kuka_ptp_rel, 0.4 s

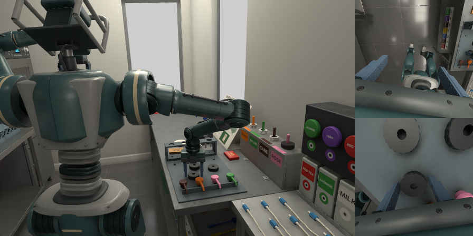R joints 23 77 -61 115 61 -63 41, 303 -367 27, 0 0 -100, 0 -100 0, 64. L joints 142 41 -102 112 134 -97 70, 322 144 487, 0 0 -100, 0 -100 0, 110. Torso joints 479. Base. Camera -681 -394 595, 96 9 -28, 8 -100 -5

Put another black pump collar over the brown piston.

R: PTP_REL {A1 -0.19, A2 -0.49, A3 -0.18, A4 -0.39, A5 -0.59, A6 -0.03, A7 0.19}
